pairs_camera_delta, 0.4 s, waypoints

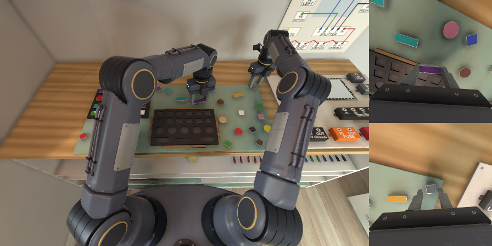R 355 -200 807, 0 55 84, 94 -29 19, 38. L 68 -106 734, 0 55 84, 95 -26 17, 55. Base. Head -1 56. Camera 610, 0 -55 -84

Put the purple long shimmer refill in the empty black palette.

L: position x=+20 y=+114 z=-79 rotation rx=-0.1 ry=+6.2 rz=+10.3 grip=-7 | base forward=+0 left=+0 turn_left=+0.0
